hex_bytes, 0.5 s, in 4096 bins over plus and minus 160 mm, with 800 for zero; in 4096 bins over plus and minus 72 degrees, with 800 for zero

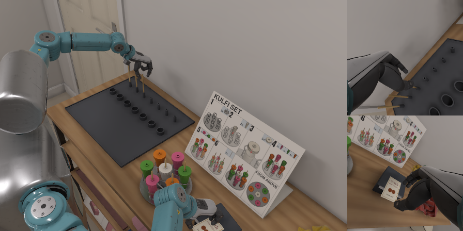R 91 932 545, 0 100 0, 95 0 32, 55, tips 15 12 124, 21 82 125, 4 82 126. L -134 908 1291, 0 100 -1, -86 0 -51, 16, tips 15 -25 124, 15 -68 125, 7 -44 74. Base. Camera 1083, 0 67 74, 100 -1 0

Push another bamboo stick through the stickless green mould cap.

8008008008008008006B080080080080080080080080080060976482A7FE8007EBD56800800800800800800800800800800800800
